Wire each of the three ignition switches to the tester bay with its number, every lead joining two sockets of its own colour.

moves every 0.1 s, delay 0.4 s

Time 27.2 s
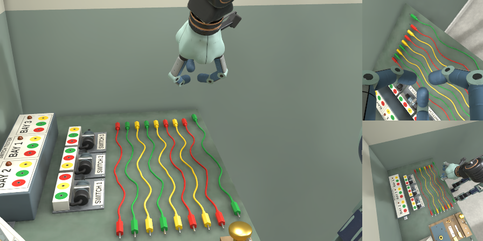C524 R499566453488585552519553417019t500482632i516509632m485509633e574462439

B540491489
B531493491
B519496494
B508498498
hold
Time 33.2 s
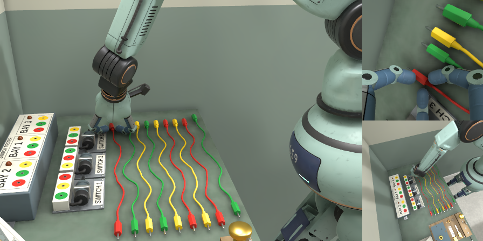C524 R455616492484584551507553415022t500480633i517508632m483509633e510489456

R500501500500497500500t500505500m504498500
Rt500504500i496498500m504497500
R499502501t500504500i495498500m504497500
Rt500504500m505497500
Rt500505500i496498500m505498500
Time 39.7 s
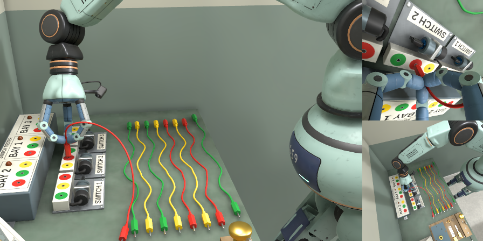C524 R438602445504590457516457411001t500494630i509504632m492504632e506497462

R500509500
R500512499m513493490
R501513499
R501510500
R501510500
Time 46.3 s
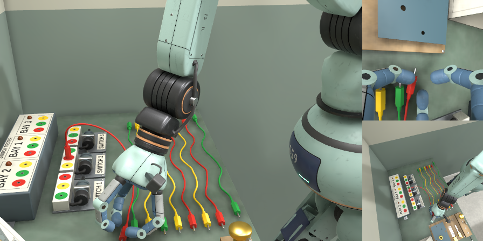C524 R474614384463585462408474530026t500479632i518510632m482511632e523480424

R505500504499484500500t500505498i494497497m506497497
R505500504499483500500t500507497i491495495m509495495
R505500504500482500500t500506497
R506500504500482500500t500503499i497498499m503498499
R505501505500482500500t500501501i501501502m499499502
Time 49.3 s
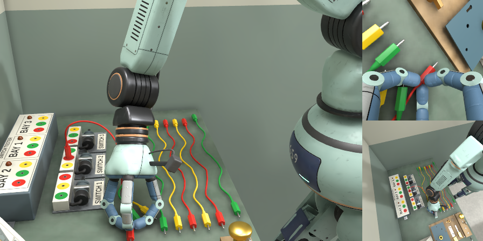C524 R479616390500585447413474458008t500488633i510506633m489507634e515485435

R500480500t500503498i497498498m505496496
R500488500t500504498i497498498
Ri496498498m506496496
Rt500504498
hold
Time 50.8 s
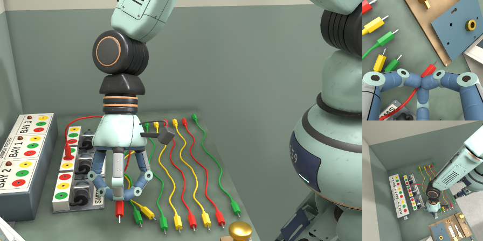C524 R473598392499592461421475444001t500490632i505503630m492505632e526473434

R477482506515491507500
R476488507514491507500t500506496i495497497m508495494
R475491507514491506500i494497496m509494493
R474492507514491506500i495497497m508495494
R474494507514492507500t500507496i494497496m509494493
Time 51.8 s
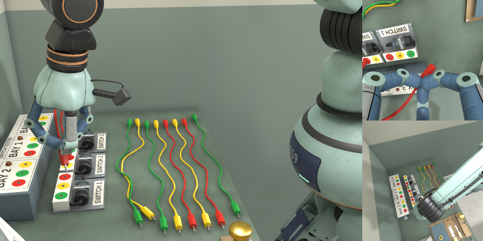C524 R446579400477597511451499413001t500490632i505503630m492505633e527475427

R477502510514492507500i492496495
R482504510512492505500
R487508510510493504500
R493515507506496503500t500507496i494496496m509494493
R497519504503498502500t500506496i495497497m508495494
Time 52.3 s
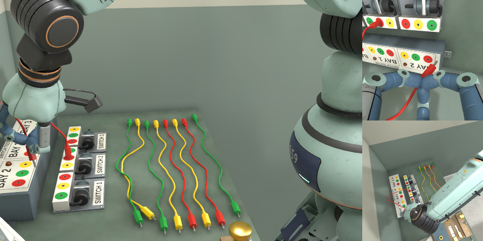C524 R432580405464589529464515408001t500491633i505503630m492506633e521483422

R499518502
R500514500
R501508500
hold
hold
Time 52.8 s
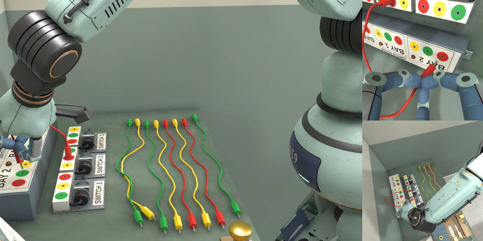C524 R427587409456582536471525408001t500491633i505503631m492506633e518488420

hold
R497502498499501502500
R494503496498501503500
R493504497
R494504499499500501500
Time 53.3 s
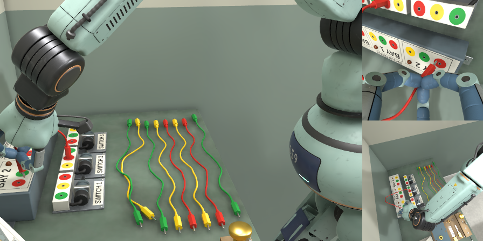C524 R427590409456582536470525408001t500491633i505503631m492506633e518489420

R496504500
R497503500
R499503500499500499500
R501502499497500497500
R503501498495500494500
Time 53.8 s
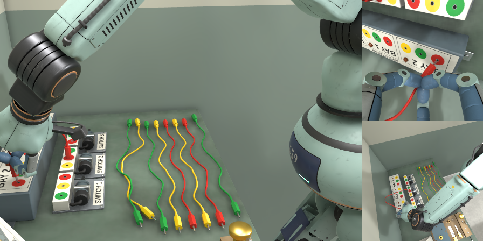C524 R424592407454582535469522407001t500491633i505503631m492506633e516492419

R504501498493500492500i494496496m509494493
R504502497493500493500t500507495i493496495m510493492
R503503497495500495500t500508494i492495494m511493491
R502503499497500497500
hold
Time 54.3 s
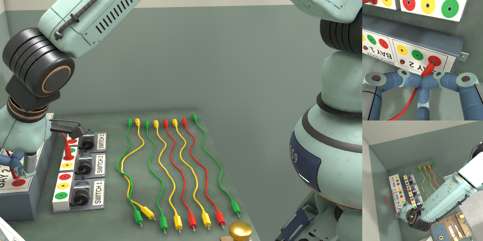C524 R425593407461587529471518406001t500490633i505503631m492506633e515492421

hold
R500502500
Rt500507495i494496495m509493493
R500502500t500509494i491495493m512492491
R500506500t500510493i490494492m513491489
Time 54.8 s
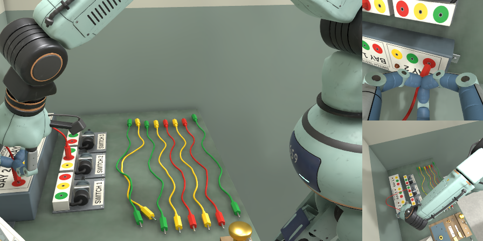C524 R426593406465590525471515405001t500490633i505503631m492506633e515492422

R500511500
R499513501
R499514501
R499512500
R499511500
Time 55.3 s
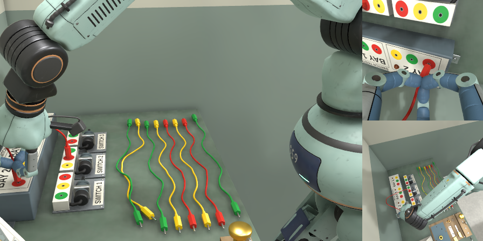C524 R426594406464590525471515405001t500490633i504503631m491506633e515492422

R500510501
hold
R500510502
hold
hold
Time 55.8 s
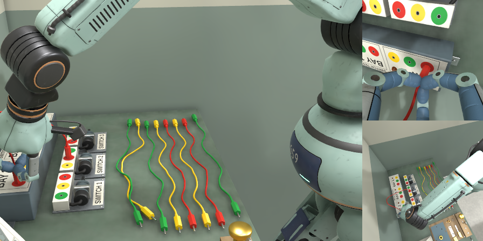C524 R426596406464590525471515405001t500489633i505502630m491505633e514493422

R500504501
R500500501t500508495i493497495m511493492
R499498501t500501497i501501499m503498496
R500496501t500495499i508505502m496502499
R502490499t500494500i510506502m494503500
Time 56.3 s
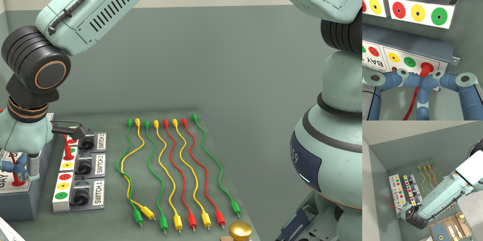C524 R426595406464590525472515405001t500490633i505502630m491505633e515493422

R506483496t500494501i508505502m493503501
R511473491t500497501m496502501
R515465488t500499500m499500500
R518467490
R518473492
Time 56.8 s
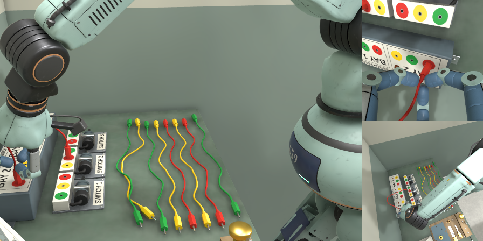C524 R428591405465590525472515405015t500484632i513507632m487508633e516490422

R521470491
R525465490500500499500
R527462492
R526466498501501498500t500496500i504502500m496502500
R520473512501503496500
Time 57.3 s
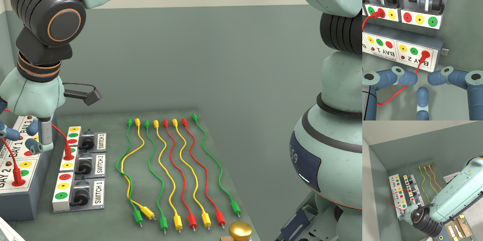C524 R437574400465590525472515405017t500483632i515508632m486508633e526477423

R514483527502505494500
R509489540502506493500
R506495548502507492500
R506499551503508492500
R505504549503507492500
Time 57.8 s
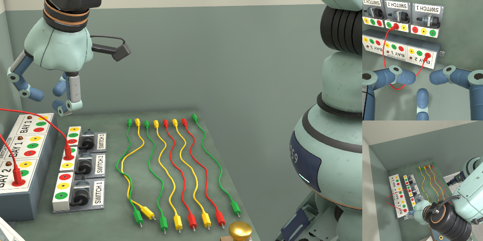C524 R450558404470591527469518407025t500479632i518510632m482510633e537466428

R505511548503507492500
R505518547503507492500
R505521546503506493500
R505523546503506493500
R505524546503507493500
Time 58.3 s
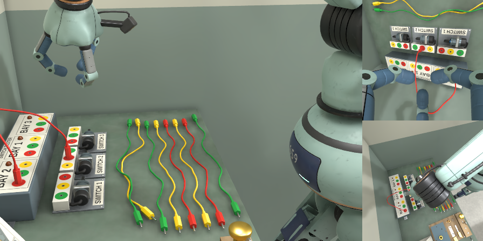C524 R453559431488593534460527412026t500479632i518510632m482510633e535465436

R505524545503507493500
R505523546503507493500
R505522545502506493500
R506524544502506493500
R505525544503506493500
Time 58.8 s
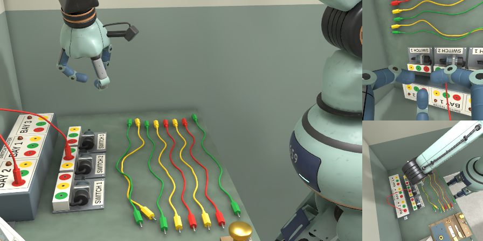C524 R456571457505592539454537419026t500479632i518510632m482510633e527470444

R504526540503505494500
R504528537502505495500
R504528533502505495500
R504528530502504496500
R503524524502503497500
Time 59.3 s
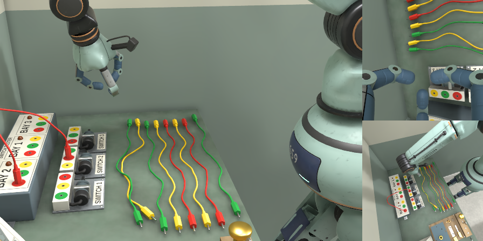C524 R458584481522588542451547427026t500479632i518510632m482510633e517481453

R502517517501502497500
R501510509
hold
hold
hold
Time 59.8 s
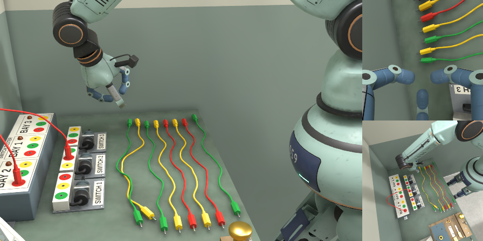C524 R460598496532585542449553432026t500479632i518510632m482510633e509492460

R500500500
R501502501
R505509506
R509518512
R511526516500499500500
R511528516
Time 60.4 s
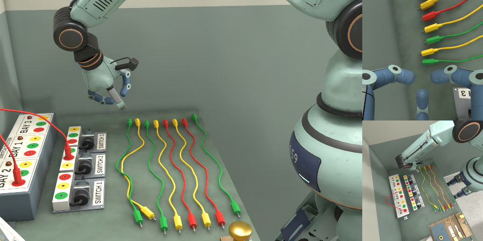C524 R460599496532585542450553432026t500479632i518510632m482510633e509493461

R510525512
R506519507
R502513503500499500500
R500508501500498500500
R498504499500495500500
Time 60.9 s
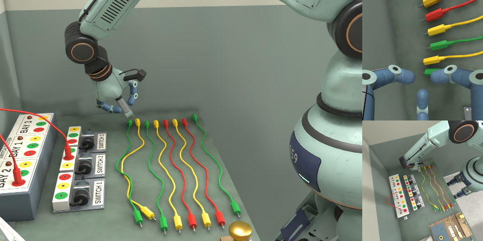C524 R465610503532585542450553431026t500479632i518510632m482510633e507498465

R496501498500491500500i499500500m501500500
R495500498500486501500t500503499i497499499m503498498
R494500497500483501500t500505498i494497497m507496496
R494500497500483500500t500507497i491495495m509495495
R494500497500483500500
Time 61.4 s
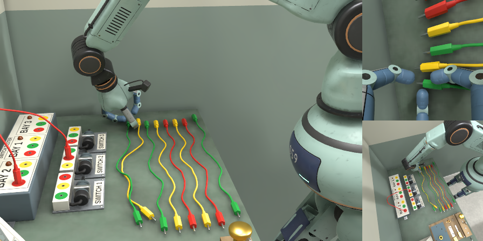C524 R465616504528585545456553428026t500479632i518510632m482510633e506499465

R495501497500482500500t500498502i501501502m498501502
R496501496500482500500i504504504m494504504
R496501496500483500500i506506506m493505505
R497501497500483500500i506507506m497502502
R498501498500486500500i503504503
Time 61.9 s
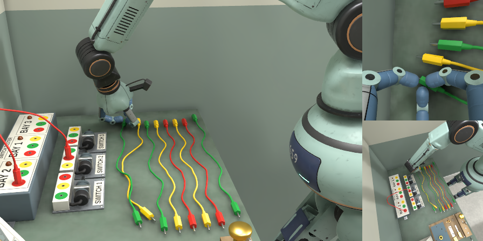C524 R462616503514585551479553418009t500486629i511505628m490506628e508495462

R500500497500488500500t500498501i501501500m499500500
R501501493500493500500t500498500
R502501490i500499499
R501500492
R500500497
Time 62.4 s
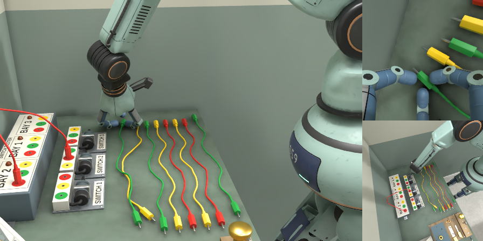C524 R460616501498585553504553415022t500482632i517511634m484510633e510491461

R500500500
hold
hold
R500501501t500505500i495498500m505497500
R500503502500501500500
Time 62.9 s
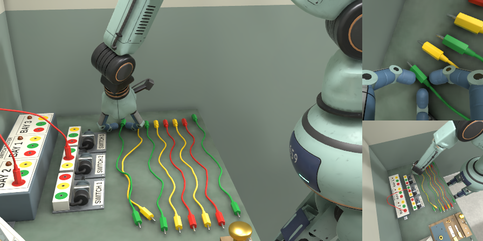C524 R460616498496585553508553415023t500480632i517510633m483510633e510490459

R500503502i495497500m505497500
Rt500504500i496497500m505498500
R500502500t500499500i496498500m505498500
Ri500500499m505498499
R500503501t500501500i497499498m503499498
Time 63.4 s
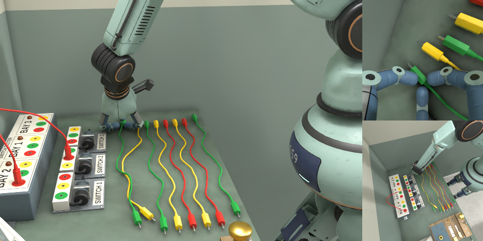C524 R460617499496585553507553415013t500485632i512507633m487507633e510491459

R500502501t500504498i495498497m504498496
R501499501
R500494501i495497497
R500486500i494497496m505498496
R500480500t500503500i495497497m506498497
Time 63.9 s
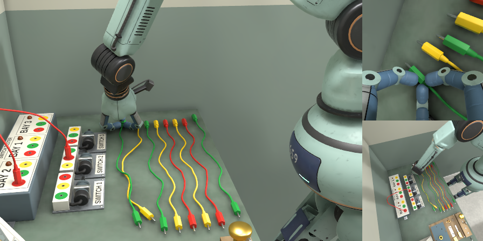C524 R460617499496585553507553415010t500485632i511506633m490505633e510491459

R500486500t500503499i494497496m507497496
R500495500
Rt500503499i493497496
hold
R500499499m507497495
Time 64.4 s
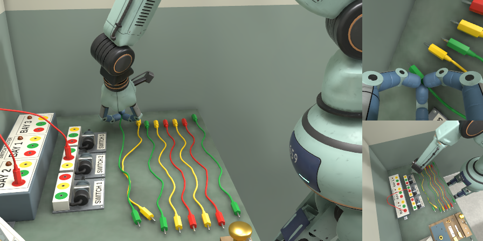C524 R460610499496585553507553415004t500489630i509504632m491504632e513486459

R499494497497501501500i492497495
R498488494492502502500t500501500m508497495
R498482492488504502500
R498478491486505502500
R496475489484504503500t500502500i492497495m509497495
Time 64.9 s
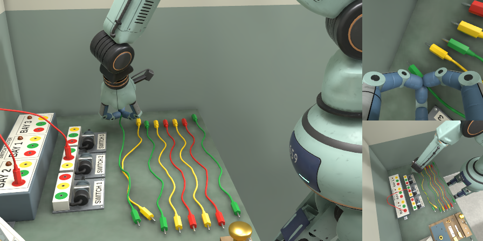C524 R460609498496586551506551414002t500491630i509503632m491503632e513485459

R496475488483504503500t500503499i491497494m510497494
R495477488483505502500i489496493m511496493
R492481487483505502500t500504498i488496492m511496492
R490486486483505503500
R488489485483505503500m512495492
